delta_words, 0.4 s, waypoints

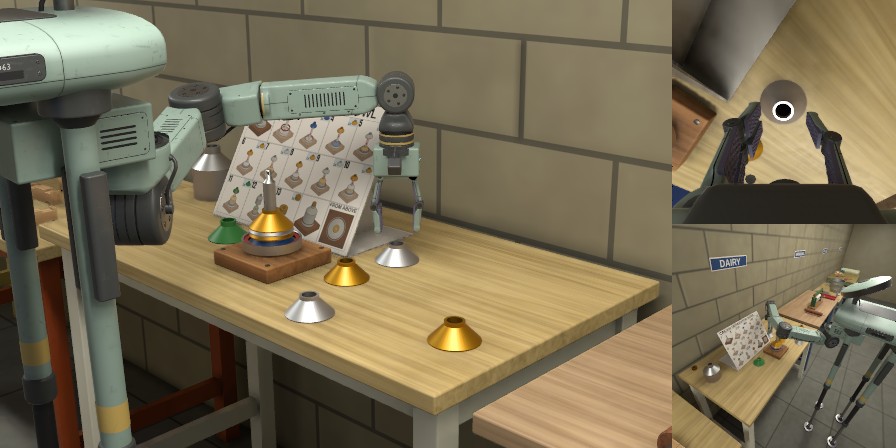R 100 568 1778, 0 100 0, 99 0 -11, 58. Base. Camera 645, -1 31 95, 100 3 0

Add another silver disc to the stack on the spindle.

R left 1 down 30 near 1 tipaway 0 close 15
